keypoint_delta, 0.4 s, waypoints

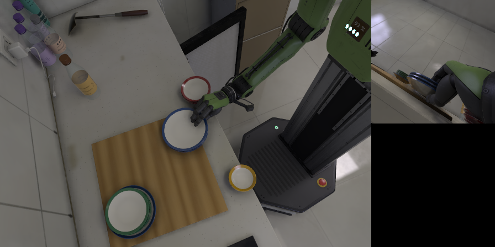R -54 815 380, -73 43 -52, -35 -90 -25, 14, tips 15 24 125, 23 53 124, 5 53 125, -10 40 59. Base. Camera 1254, -10 90 42, 99 11 0

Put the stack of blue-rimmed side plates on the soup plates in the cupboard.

R500485502496488494506512501t502526492i499493497m501490495r500501498 B500500500
